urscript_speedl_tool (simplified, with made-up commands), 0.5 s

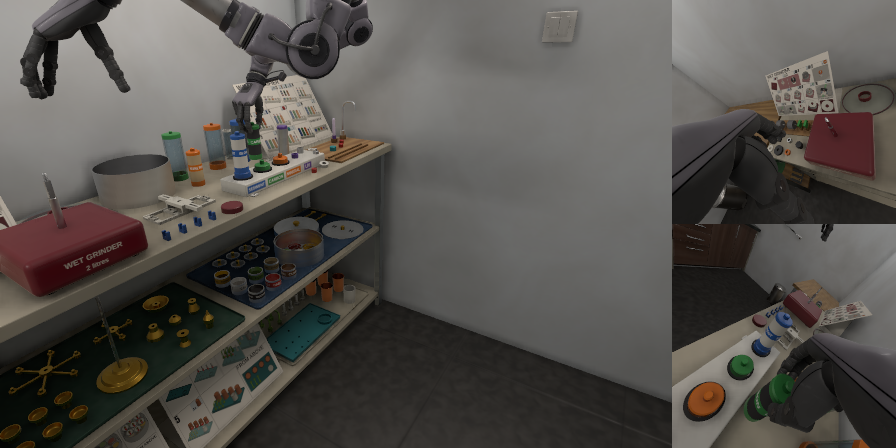R -277 272 1340, -1 100 1, -45 0 -89, 35, tips 15 22 124, 23 72 125, 5 72 125, -12 42 57, -28 39 52. L -407 68 690, 0 100 0, 98 0 18, 96, tips 15 12 123, 26 -105 124, 5 -106 125, -16 -106 122, -40 -102 103. Base. Camera 1252, -1 42 91, 100 3 0

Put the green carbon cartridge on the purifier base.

right: speedl(in_tool([0.116, 0.101, -0.048, 0.00, 0.02, 0.00]), a=5)
right: rq_move(202)
right: set_thumb([0.000, 0.000, 0.000])
right: set_index([0.000, 0.000, 0.000])
right: set_middle([0.000, 0.000, 0.000])
right: set_ring([0.000, 0.000, 0.000])
right: set_little([0.000, 0.000, 0.000])
left: speedl(in_tool([0.000, 0.000, 0.000, 0.00, 0.00, 0.00]), a=5)
left: rq_move(0)
left: set_thumb([0.000, 0.000, 0.000])
left: set_index([0.000, 0.000, 0.000])
left: set_middle([0.000, 0.000, 0.000])
left: set_ring([0.000, 0.000, 0.000])
left: set_little([0.000, 0.000, 0.000])
set_base([0.000, 0.000, 0.000])
